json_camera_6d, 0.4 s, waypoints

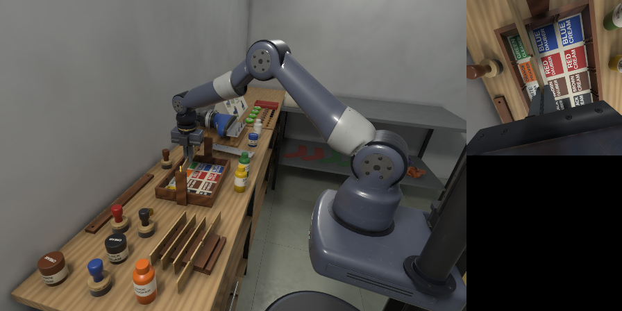R -171 12 994, -3 86 51, 98 13 -15, 3. Base. Camera 564, 5 -89 -45
{"arm": {"position": [-0.171, 0.012, 0.994], "rotation": [0.195, -0.496, 0.846, 0.980, 0.127, -0.152], "gripper": 0.003}, "base": [0.000, 0.000, 0.000]}

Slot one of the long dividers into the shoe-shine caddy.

{"arm": {"position": [-0.171, 0.012, 0.994], "rotation": [0.204, -0.427, 0.881, 0.978, 0.134, -0.161], "gripper": 0.000}, "base": [0.000, 0.000, 0.000]}
